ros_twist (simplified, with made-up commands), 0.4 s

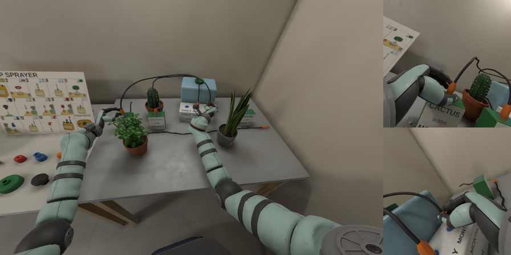R 723 -300 98, 98 -12 -16, -11 -99 6, 3, tips 21 36 103, 22 50 107, 6 52 106. L 724 145 109, 34 -92 -20, -92 -29 -26, 22, tips 13 -22 104, 20 -57 105, 6 -57 105. Base. Head -16 34. Camera 193 -23 518, 65 -23 -72, -27 -96 7

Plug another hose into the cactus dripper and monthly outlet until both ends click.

right_twist: {linear: {x: 0.006, y: 0.004, z: -0.004}, angular: {x: 0.00, y: 0.00, z: 0.00}}
right_gripper: {position: 0.000}
right_thumb: {thumb_x: 0.000, thumb_y: 0.000, thumb_z: 0.000}
right_index: {index_x: 0.000, index_y: 0.000, index_z: 0.000}
right_middle: {middle_x: 0.000, middle_y: 0.000, middle_z: 0.000}
left_twist: {linear: {x: 0.000, y: 0.000, z: 0.000}, angular: {x: 0.00, y: 0.00, z: 0.00}}
left_gripper: {position: 0.021}
left_thumb: {thumb_x: 0.000, thumb_y: 0.000, thumb_z: 0.000}
left_index: {index_x: 0.001, index_y: 0.003, index_z: 0.000}
left_middle: {middle_x: 0.000, middle_y: 0.000, middle_z: 0.000}
cmd_vel: {linear: {x: 0.000, y: 0.000}, angular: {z: 0.000}}
head: {pan: 0.00, tilt: 0.00}
